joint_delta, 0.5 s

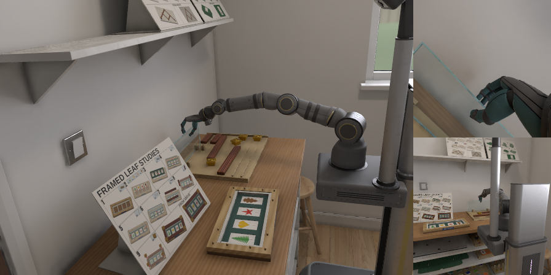R joints 14 67 22 35 -20 20 0, 790 -54 141, 39 -1 -92, 92 -1 39, 21, tips 12 22 105, 18 56 106, 3 56 106. Torso joints 558. Base. Camera 170 1364 702, 32 -88 -36, -95 -32 -7

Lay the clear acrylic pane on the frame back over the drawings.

R500500500500500500500479t500511500i500486500m500488500 B500500500
